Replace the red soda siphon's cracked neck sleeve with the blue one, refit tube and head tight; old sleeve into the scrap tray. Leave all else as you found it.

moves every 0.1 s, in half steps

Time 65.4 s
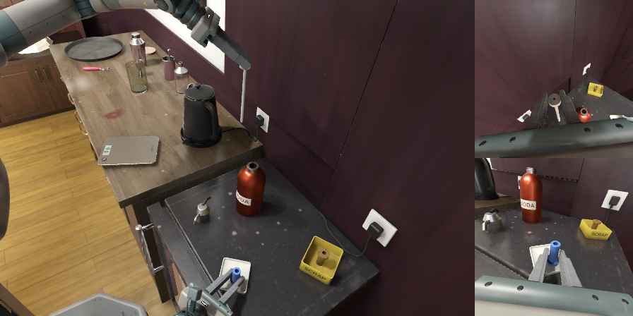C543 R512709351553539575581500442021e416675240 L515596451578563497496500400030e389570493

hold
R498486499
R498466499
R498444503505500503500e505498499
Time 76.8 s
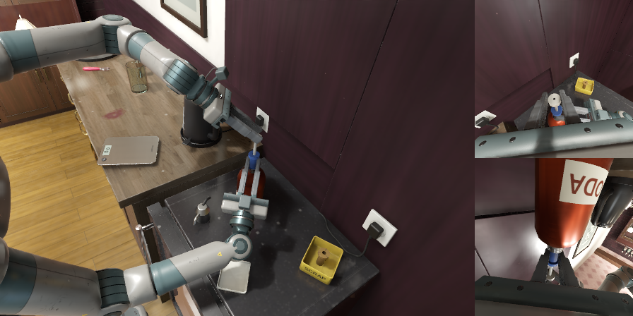C543 R522658419516461591402501518020e434679321 L524637418578563497496499400030e412592480

L498570496
L498550499
L498534499
L498522499
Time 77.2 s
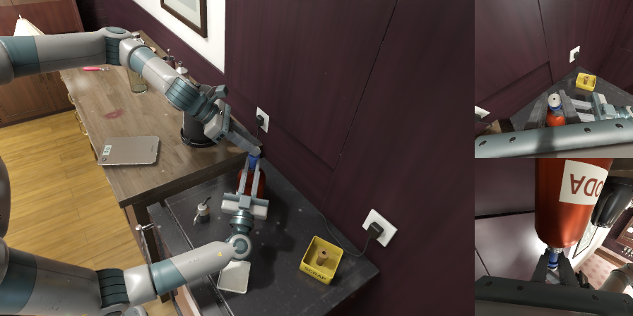C543 R522658419516461591402501518020e434679321 L524648418578563496496499400030e411600479

L498510496
L498504496
hold
hold
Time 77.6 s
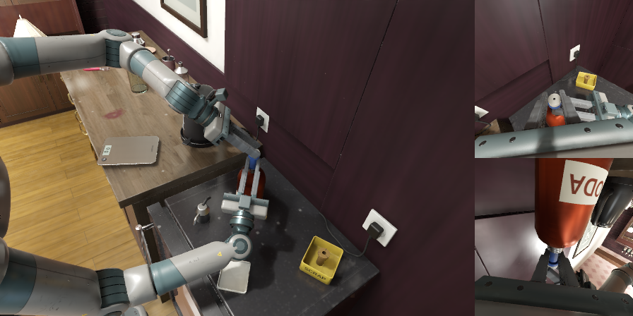C543 R522658419516461591402501518020e434679322 L524649417578563496496499400030e411602479

L499498497502500501515
hold
hold
L497498498
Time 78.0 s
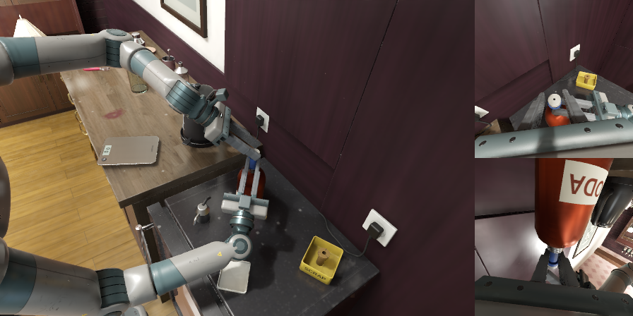C543 R522658419516461591402501518020e434679322 L525649417578563497496500400045e411601478

hold
L497502498
L498506499e500502500
L499510497e501504498
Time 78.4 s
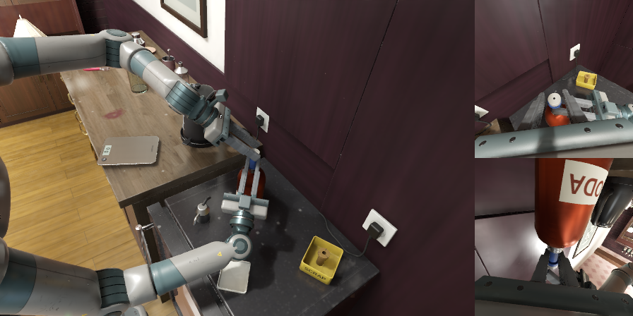C543 R522658419516461591402501518020e434679322 L524650418578563497496500400045e411601478

L499510497e501504498
Le501504498
hold
hold
hold
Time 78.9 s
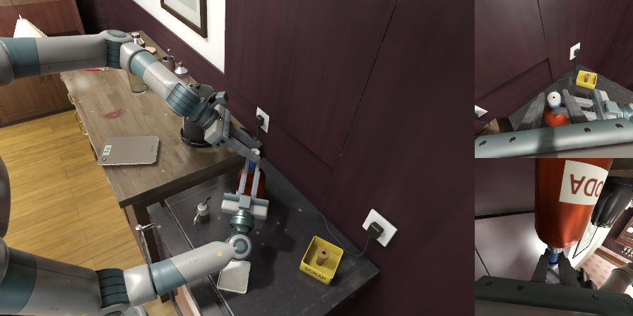C543 R522658419516461591402501518020e434679322 L524651417578563497496500400045e411602478

L498498499501500498460
L498498499501500498460
L498498496500500500469
hold
hold
